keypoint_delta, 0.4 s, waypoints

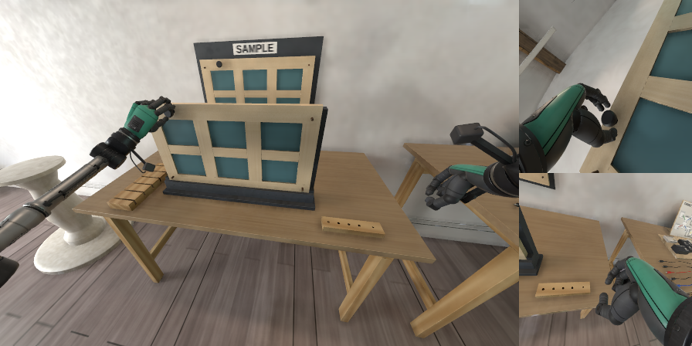R 385 290 304, -24 95 21, 62 -2 79, 8, tips 18 30 106, 18 63 108, 7 43 74, -10 40 66, -21 39 60. L -322 149 613, 21 1 98, -58 80 12, 42, tips 15 -18 124, 23 -75 126, 6 -76 125, -10 -41 66, -21 -39 59. Base. Head 10 24. Camera 1273, -2 56 83, 100 3 0

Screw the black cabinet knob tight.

R500500500498500496503500503t500500500i500500500m500500500r500500500l500500500 L500505501539497493457489507t500496500i500506500m500505500r500500500l500500500 B500500500 E499500
